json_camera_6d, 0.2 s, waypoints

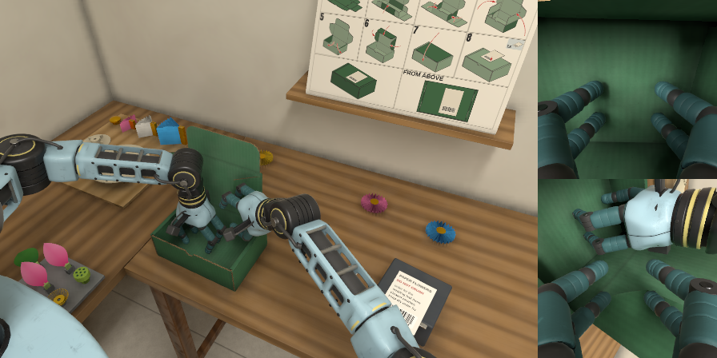R -72 72 861, -52 4 85, -40 -89 -21, 36, tips 18 -26 131, 19 26 132, -19 26 131, -19 -26 131. L -162 145 953, 3 75 66, -89 -29 37, 48, tips 19 34 130, 19 -31 130, -19 -31 130, -19 34 130. Base. Camera 1509, -3 -75 -66
{"right": {"position": [-0.072, 0.072, 0.861], "rotation": [-0.752, 0.450, -0.482, -0.402, -0.892, -0.207], "gripper": 0.036, "thumb": [0.018, -0.026, 0.131], "index": [0.019, 0.026, 0.132], "middle": [-0.019, 0.026, 0.131], "ring": [-0.019, -0.026, 0.131]}, "left": {"position": [-0.162, 0.145, 0.953], "rotation": [-0.463, 0.596, -0.655, -0.886, -0.286, 0.366], "gripper": 0.048, "thumb": [0.019, 0.034, 0.130], "index": [0.019, -0.031, 0.130], "middle": [-0.019, -0.031, 0.130], "ring": [-0.019, 0.034, 0.130]}, "base": [0.000, 0.000, 0.000]}

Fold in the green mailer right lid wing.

{"right": {"position": [-0.068, 0.065, 0.869], "rotation": [-0.753, 0.449, -0.480, -0.401, -0.893, -0.207], "gripper": 0.036, "thumb": [0.018, -0.026, 0.131], "index": [0.019, 0.026, 0.132], "middle": [-0.019, 0.029, 0.132], "ring": [-0.019, -0.026, 0.131]}, "left": {"position": [-0.163, 0.155, 0.961], "rotation": [-0.465, 0.593, -0.658, -0.885, -0.289, 0.366], "gripper": 0.058, "thumb": [0.019, 0.037, 0.131], "index": [0.019, -0.036, 0.131], "middle": [-0.019, -0.037, 0.131], "ring": [-0.019, 0.036, 0.131]}, "base": [0.000, 0.000, 0.000]}
